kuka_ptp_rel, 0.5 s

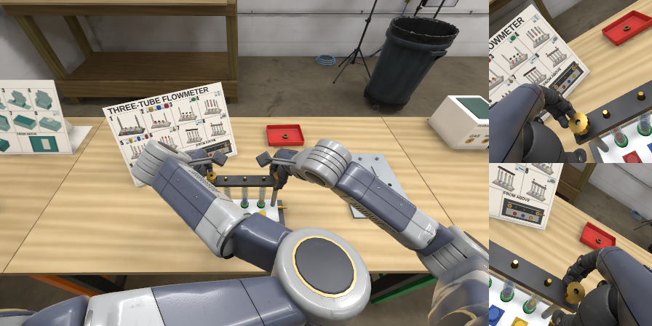R joints 43 54 -78 113 32 -84 58, 484 -86 205, 1 18 -98, 100 2 1, 39, tips 17 23 124, 24 72 125, 9 81 127, -10 40 66, -21 39 60. L joints -69 84 98 114 -46 -66 -50, 485 109 204, 1 -17 -99, -100 -2 -1, 38, tips 14 -23 125, 22 -79 126, 6 -73 126, -10 -41 66, -21 -39 59. Torso joints 640. Base. Head 0 49. Camera 114 5 698, 66 0 -75, 0 -100 0

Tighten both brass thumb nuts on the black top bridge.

R: PTP_REL {A1 0.15, A2 3.04, A3 1.97, A4 -7.40, A5 6.37, A6 6.87, A7 -10.26}
R: GRIP(35.0)
R: SET_middle({middle_x 0.0, middle_y 0.1, middle_z 0.1})
L: PTP_REL {A1 2.93, A2 0.17, A3 -1.10, A4 -7.79, A5 -3.17, A6 3.13, A7 4.52}
L: GRIP(34.9)
L: SET_index({index_x 0.4, index_y 0.9, index_z -0.2})
SET_base({forward -0.7, left -1.4, turn_left -0.26})
